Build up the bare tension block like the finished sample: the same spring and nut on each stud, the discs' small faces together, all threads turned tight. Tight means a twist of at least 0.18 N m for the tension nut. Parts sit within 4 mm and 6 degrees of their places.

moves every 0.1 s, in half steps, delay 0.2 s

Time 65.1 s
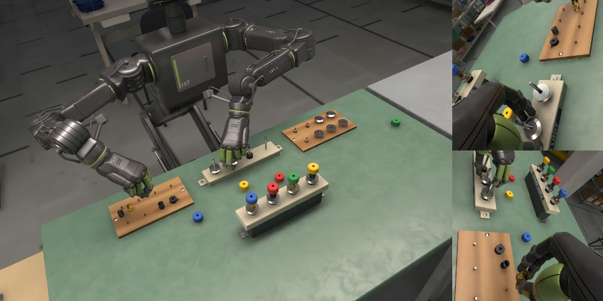C543 R432663397499600500598501482006t516536624i524558626m506556625r490542557l478542551e357646442 L487679431500600498531502595041t515483624i524427625m506427625r490458558l478460553e549631511

R580488559500506500500 L506428504t500498500r500500502
R580488559500506500500 L513414510r500501505l501501504
R581488560500506500500 L538424516t500499500e516466526
R581490560500506500500t499514496r500501499 L567462529r500500504e537486545
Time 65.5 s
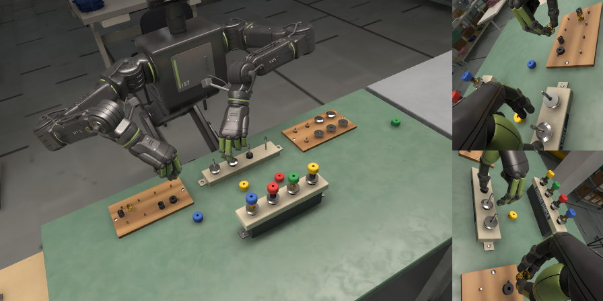C543 R450662409500600500598500478006t516536624i524558626m506556625r490542557l478542551e364646438 L489665432500600498530502595041t515482624i524426626m506425626r490459562l479461558e549624512

R580490557499506498500 L589492538r500500502e552508558
R573492553500506500500 L595506541e554520564
R559494544502508499500 L594510540e551524567
R540502531502506499500t500515495 L592510540e544522566
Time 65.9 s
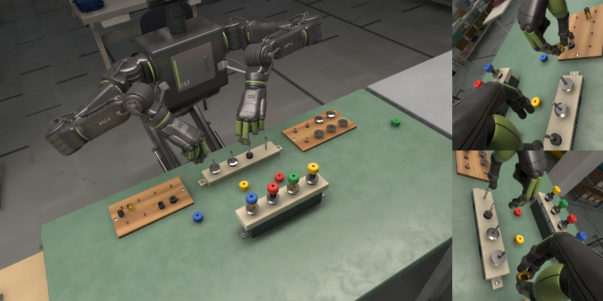C543 R466660421500600500596500474006t515536625i524558626m506556625r490543556l478542551e376645432 L506661439499600498530502595041t515481624i524426626m506425626r490460566l479461559e559624524

R521506519499504498500 L592510540e538520566
R508506509499504498500 L592510540e533520566
R502504505t501516494i498491496 L592510540500500500500
Ri498490496m499492496 L593508538
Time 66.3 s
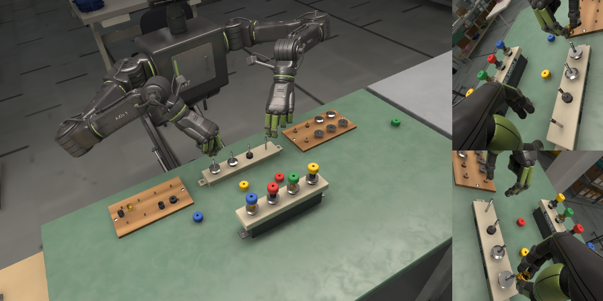C543 R472661425501600500595500469006t515536625i524558626m506556625r490543556l478542551e380646431 L528664448499600498531502595041t515481624i524426626m506425626r490460566l479461559e567629539

Rt501517494 L594512540
L594512540
L586514537e512516547
L578524533e509514540
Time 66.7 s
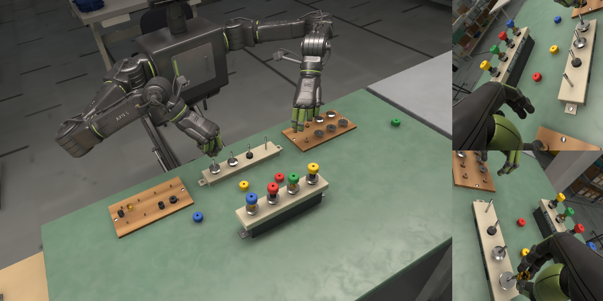C543 R473662425501600500595500469006t515536624i524558625m506556625r490543556l478542551e380646431 L546666456499600497530503595041t515481624i524426626m506425626r490460566l479461559e572634552

R498498501498500501500 L557530525e506518534
L531534515e503514516
L511526504
R498498501 L503516501
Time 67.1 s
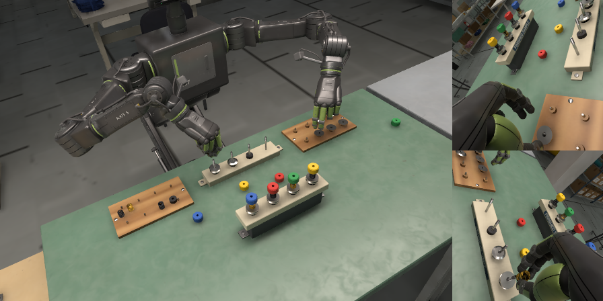C543 R473662425500600500595500469006t515536624i524558625m506556625r490543556l478542551e380646431 L559674461499600498531503595041t515481624i524426626m506425626r490460566l479461559e573637559

L498506501
hold
hold
L499498503
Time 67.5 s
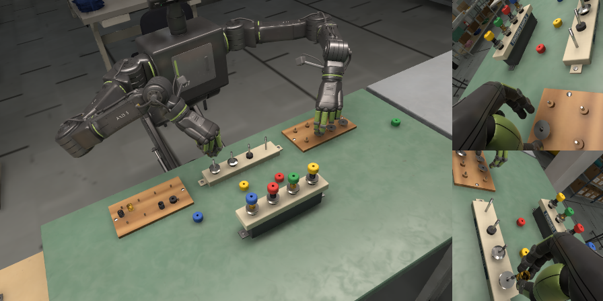C543 R473662425500600500595500469006t515536624i524558625m506556625r490543556l478542551e380646431 L559675461499600498530502595041t515481624i524426626m506425626r490460566l479461559e573638559

hold
hold
hold
R498498501 L497498499
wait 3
R501502502 L496504502
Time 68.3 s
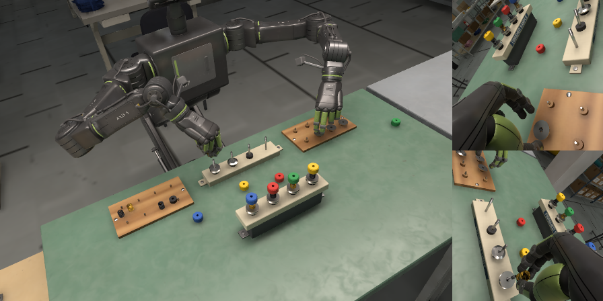C543 R472662425500600500595500469006t515536624i524558625m506556625r490543556l478542551e380646431 L559676461499600498530502595041t515481624i524426626m506425626r490460566l479461559e573638559

R503508501 L496510502
R504512500 L499520503
R506514499 L499526503
R504518500 L499524503
R501520502 L499516503
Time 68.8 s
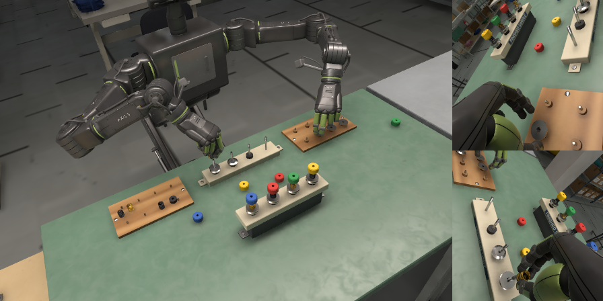C543 R473664425500600500595500469006t515536624i524558625m506556625r490543556l478542551e381647431 L559679461499600498530502595041t515481624i524426626m506425626r490460566l479461559e574640559

R499522503 L498508501
R499524503 L496504502
R498524501
R498520501 Lt500495500i500506499m500506499
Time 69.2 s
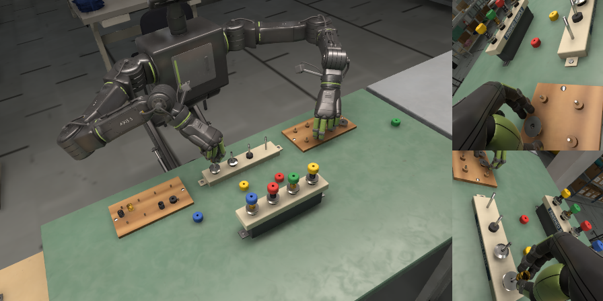C543 R474669425500600500595500469006t515536624i524558625m506556625r490543556l478542551e380649431 L559682461499600498530502595041t515481624i524426626m506425626r490460566l479461559e574641560

R499514503e495500502 L500498500498502501500
R499508503 Li500505500m500506500
R498504501500500500500 L499498503500502500500t500496500i500504500m500505500
R498504501 Li500504500m500504500
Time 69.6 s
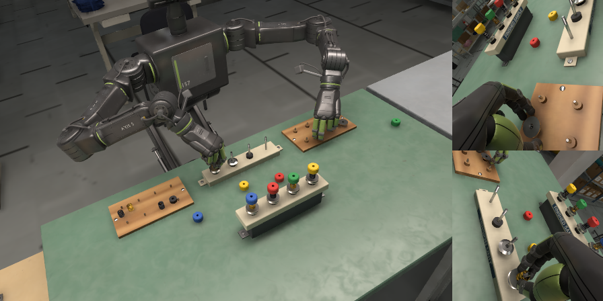C543 R474673425500600500595500469006t515536624i524558625m506556625r490543556l478542551e379650432 L559683461499600497531503595031t515477624i524431625m506431625r490460566l479461559e574641560

R498500501 Lt500496500i500505500
Li499501500
Lt501490498i499504499m500505498r500500498l500499498
Lt502484496i498507498m500508497r500500497l501500497
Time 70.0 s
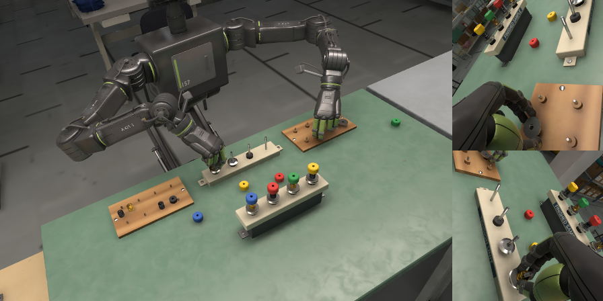C543 R474674425500600500595500469006t515536624i524558625m506556625r490543556l478542551e379650432 L559683461499600497532503595027t515475625i524433626m506433626r490460566l479461559e574641560

Rt500512496i498492498m500495498 Lt502483495i499508498m500509497l501500497
R498498501500502500500t500504499i499497499m500498499 L498494501t501482495i499510497m500510497r500500497l501500498
Rt500499500i500501500m500501500 L498488501t501483495r500500497l500500498
R499494503t500497500i500503500m500503500 L498470501l500500498
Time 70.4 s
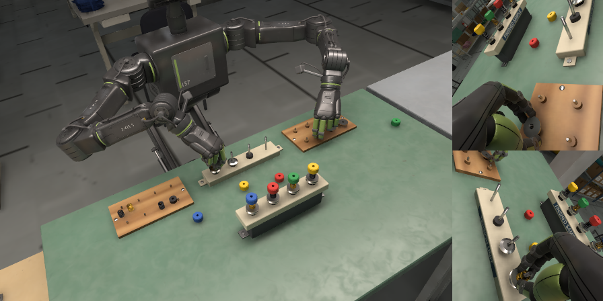C543 R474674425500600500595500469007t515535624i524558626m506556625r490543556l478542551e379650432 L559683461499600498532503595025t515473624i524433625m506434625r490460563l479461556e574641560

R499488503t500496500i500505500m500505500 L498450501r500500497l500500498
R499474503t500489499i500512499m500513499r500498504l501498502 L493428499
R498462501500502500500t500491500i500509500m500511500r500499504l501498503 L482416493r500499497l500499498
R497450497500508500500t500494500r500498507l501498506 L453434483
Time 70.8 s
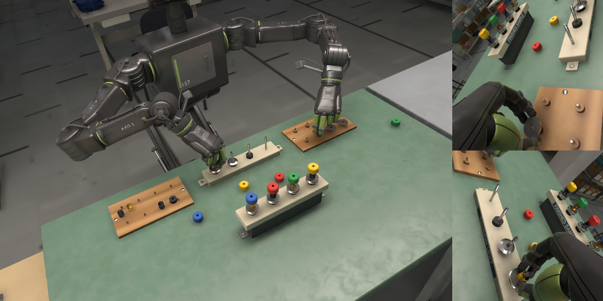C543 R474672425500600500595500468014t515532625i524562626m506560625r490543556l478542551e379649431 L559675461499600497532503595024t515473624i524434625m506434625r490460560l479461554e573638559

R490446491500516500500i500501500m500502500l500499505 L427460473
R474460481500526500500r500500504 L414482468r499499498l500499499e488476453
R459478472500536500500r500500502l500500502 L410488465
R452496466500538500500r500500502l500500502 L409492466
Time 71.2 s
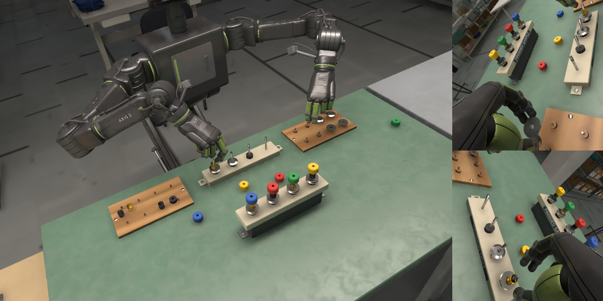C543 R472662424500600500592500461031t515524624i524570625m506570625r490540563l479539557e380645431 L547664456499600498532503595024t515473624i524434625m506435625r490459558l479460552e572632551

R450508465500538500500 L409492466r500498499l500499499
R450514465498538501500 L410492465
R452512466498540501500r500500501 L410492465497498499500e472480442
R452512466501540502500 L411492467e468476442
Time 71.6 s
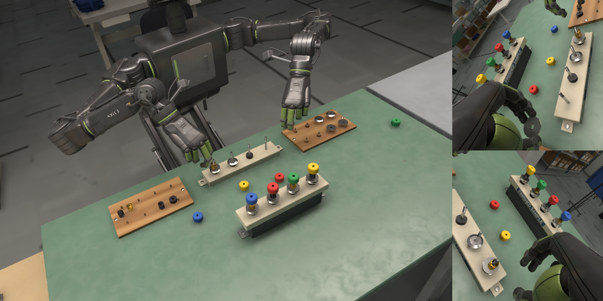C543 R461663415500600500575500434031t515524624i524570625m506570625r490541565l478539560e372645434 L525662447499600498532502595024t515473624i524434625m506435625r490457556l478458551e567629538

R452512466501538502500 L411490467e462478438
R454514465498538501500 L411492467e457482436
R455520467498538501500 L411492467e453484438
R463528475498538501500 L419492470e451482443
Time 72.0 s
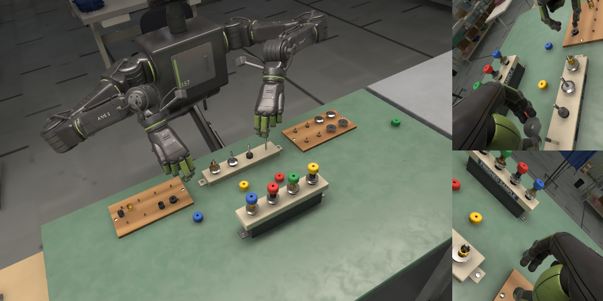C543 R452666408500600500555500417031t515524624i524570625m506570625r490541566l478539560e366645436 L508661440500600497531503595024t515473624i524434625m506435625r490457556l478458551e559624525

R475534483500538500500 L427492473
R488530492500536500500 L445496480
R496520500499534503500 L465500489
R499512503499526503500 L483500496
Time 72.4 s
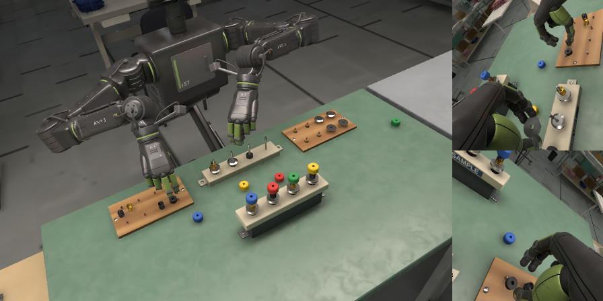C543 R445672402501600500529500404031t515524624i524570625m506570625r490541566l478539560e365647437 L491660433500600497531503595024t515473624i524434625m506435625r490457556l478458551e550621514

R502506504498516501500 L493502499
R501502502500508500500
L499498503
hold
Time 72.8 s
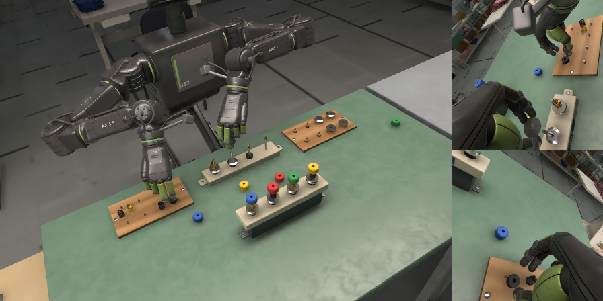C543 R445675402500600500513500401031t515524624i524570625m506570625r490541566l478539560e368648436 L487661432500600497531503595024t515473624i524434625m506435625r490457556l478458551e548621512

hold
hold
hold
R502496504e500492500 L502498504
L504498505
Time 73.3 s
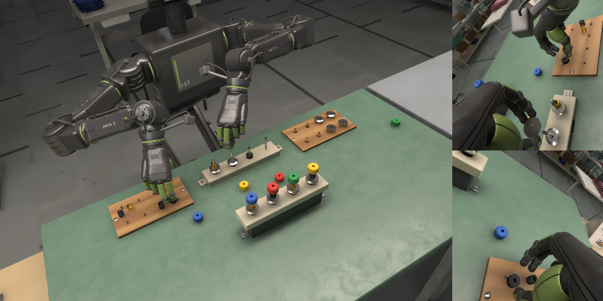C543 R445675402500600500512500401031t515524624i524570625m506570625r490541566l478539560e368648436 L487660432500600497531503595024t515473624i524434625m506435625r490457556l478458551e548621512

R502496504
R502498504
L499498503
hold
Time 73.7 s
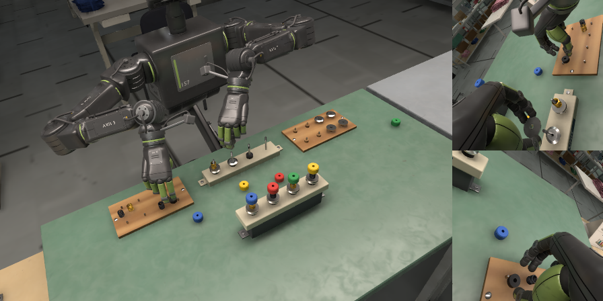C543 R445675402500600500513500401031t515524624i524570625m506570625r490541566l478539560e368647436 L488661432500600497531503595024t515473624i524434625m506435625r490457556l478458551e548621513

R501500502 L499500503
R499506503 L501504502
R499516503 L501510502
R499526503 L501516502
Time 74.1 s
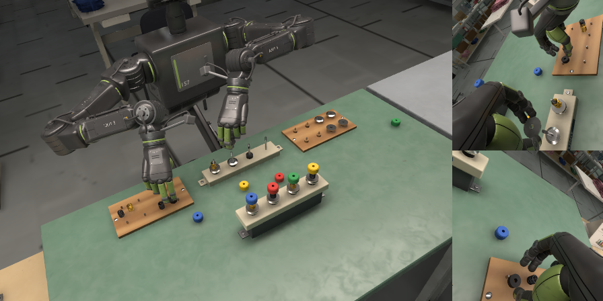C543 R445676402500600500513500401031t515524624i524570625m506570625r490541566l478539560e368647436 L488661432500600497531503595024t515473624i524434625m506435625r490457556l478458551e548621513

R499526503 L501520502
R499518503 L501520502
R500512504 L500516504
R502506504 L502514504
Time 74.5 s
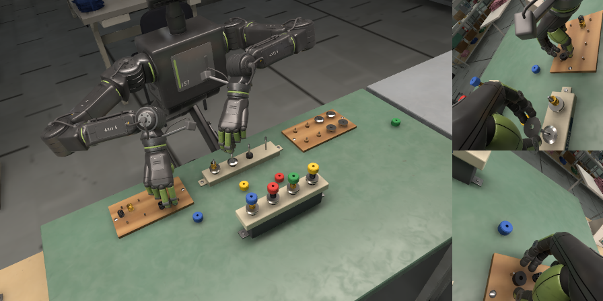C543 R444681402500600500512500401031t515524624i524570625m506570625r490541566l478539560e367649437 L488666432500600497531503595024t515473624i524434625m506435625r490457556l478458551e549624512

L501510502
R501498502 L501508502
Rt500505500i500496500m500496500 L499506503
R501498502500502500500 L499504503
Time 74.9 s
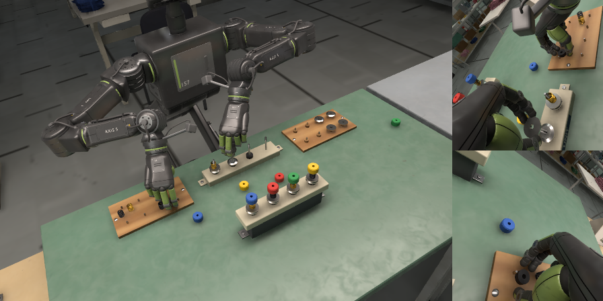C543 R445683402500600500512500401031t515524624i524570625m506570625r490541566l478539560e366649437 L488668432500600497531503595024t515473624i524434625m506435625r490457556l478458551e549625512

Rt500505500i500496500m500496500
Rt500505500i500496500m501496500
Ri500496500m501496500 L502498504
Rt500504500i500495500m500496500
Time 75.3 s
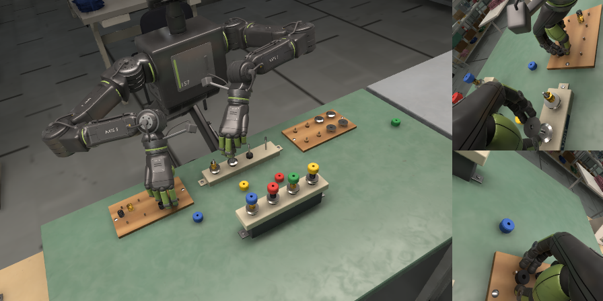C543 R445683402500600500512500401019t515530625i524565625m506564625r490541566l478539560e367649437 L488669432500600497531503595024t515473624i524434625m506435625r490457556l478458551e549626512

Rt500501500i500495500m500496500 L501498502
Rt501505499i500499500m500499500 L501500502
Rt501512496i499496498m500497498r500500498l501500498 L501504502
Rt502519494i498494497m499494497r500500497 L501512502
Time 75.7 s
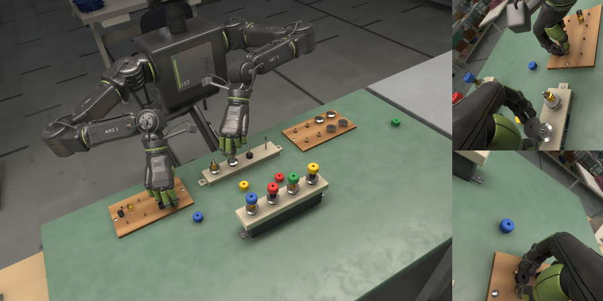C543 R445683402500600500512500401017t515530625i524562626m507562625r490541566l478539560e367649437 L488670432500600497531503595024t515473624i524434625m506435625r490457556l478458551e549626512

Rt502518494i498492497m499493497l501500497 L499518503
Rm499492497r500500497 L500522504
Ri499491498m500492497r500500497l501500497 L500522504e499506498
Rr500500497 L502522504e499506498
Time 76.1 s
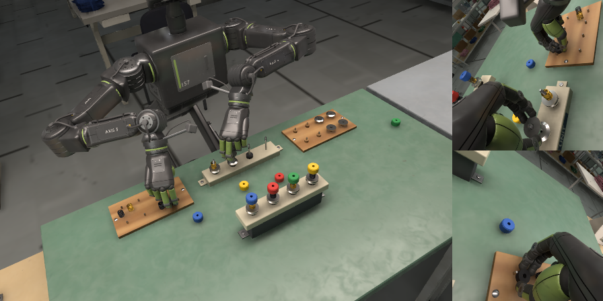C543 R445683402500600500512500401014t515533624i524563625m506562625r490540563l479539557e367650437 L487673432499600497531503595024t515474624i524434625m506435625r490457556l478458551e550628512

Rr500500497l500500498 L501516502e499506498
Rr500500497l500500498 L501510502
L501506502
Rt501516495i498491497r499501498l500501498 L501502502t500491498i499505499m500505498
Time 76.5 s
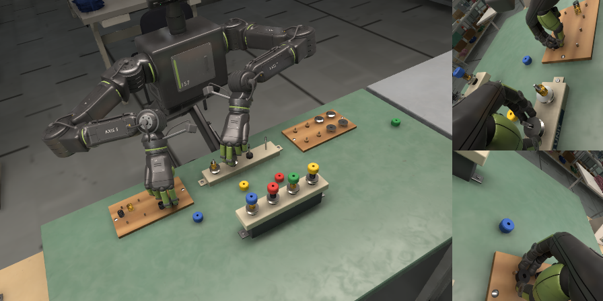C543 R445683402500600500512500401014t515533624i524562626m506562625r491540559l479539554e367650437 L488677432500600497531503595024t515473624i524434625m506435625r490457556l478458551e550629512

Lt501500500i500501500m500501500
R499496503 Lt500502500i500498500m500498500
R499492503r500501499l500501499 Lt500504500i500496500m500496500
R501480502 L500492504t500506500i500492500m500491500r500501502l500501501
